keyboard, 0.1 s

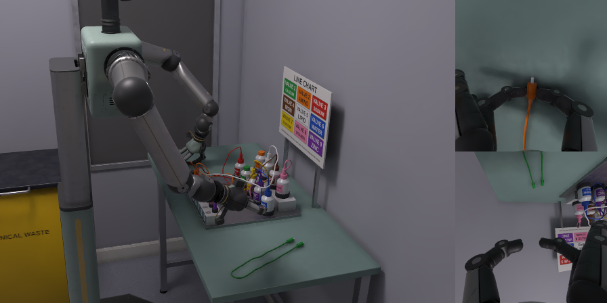R 122 765 1396, 75 47 47, -53 1 85, 24, tips 0 -22 129, 23 99 132, 0 20 131, -23 102 129. L -146 991 2196, -27 95 17, 83 14 53, 12, tips 0 16 127, 23 -103 129, 0 -14 130, -23 -98 133. Base. Camera 993, 1 39 92, 100 -3 0

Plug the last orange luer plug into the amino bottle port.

R> x1 L> x6 thumb 0 -2 0 middle 0 1 0
